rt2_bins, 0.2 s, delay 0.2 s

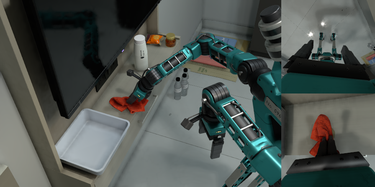R 458 -529 822, 46 -35 -82, -62 -79 0, 8. L 362 -1 1075, 0 -1 -100, -14 -99 1, 93. Camera 766 567 1946, -23 -69 -69, -93 36 -5

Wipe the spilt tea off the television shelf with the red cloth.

0 136 114 128 128 128 126 243 128 128 128 128 128 128 2
